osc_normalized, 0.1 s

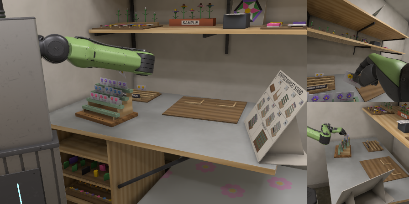R 424 -495 265, 51 -43 -74, 1 -86 51, 0, tips 21 45 123, 21 57 126, 6 34 78, -10 33 67. Base. Camera -1046 -102 559, 89 -34 -30, -37 -93 -3

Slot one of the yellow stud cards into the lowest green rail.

[-0.050, 0.118, -0.105, 0.047, 0.124, 0.073, 1.00, 0.000, 0.000, 0.000, 0.000, 0.000, 0.000, 0.000, 0.000, 0.000, 0.000, 0.000, 0.000, 0.000, 0.000, 0.000]
